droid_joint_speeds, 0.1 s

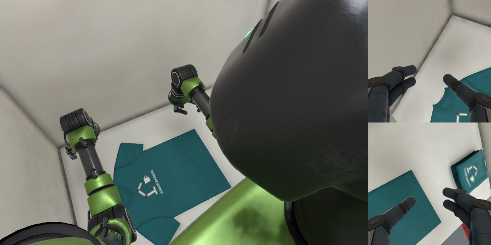R joints -6 28 72 12 -88 115, 648 -200 244, -5 -41 -91, -35 -85 40, 45, tips 0 -32 145, 12 30 147, -12 30 147. L joints 0 22 83 7 -83 108, 656 284 266, 11 52 -85, 44 -79 -42, 45, tips 0 32 145, 12 -31 147, -12 -31 147. Torso joints 826. Base. Camera 41 99 1107, 53 -23 -82, -44 -90 -4

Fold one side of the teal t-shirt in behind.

[0.06, -0.18, 0.30, -0.06, 0.16, 0.52, 0.64, 0.000, 0.000, 0.000, 0.000, 0.000, 0.000, 0.000, 0.000, 0.000, 0.02, -0.03, 0.10, 0.10, 0.04, 0.56, 0.64, 0.000, 0.000, 0.000, 0.000, 0.000, 0.000, 0.000, 0.000, 0.000, 0.000, 0.000, 0.000, 0.00]
